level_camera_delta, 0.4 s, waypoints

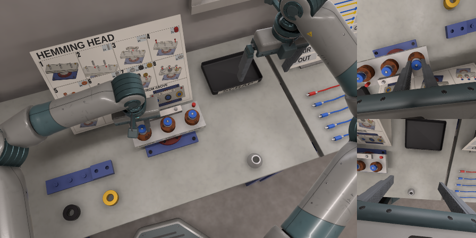R 250 652 417, 0 100 0, 97 0 24, 128. L -116 812 298, 0 100 0, -98 0 -21, 27. Base. Camera 959, 0 93 38, 100 0 0

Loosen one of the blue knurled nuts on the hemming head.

R500500500500500500500 L500500500500387501494 B500500500
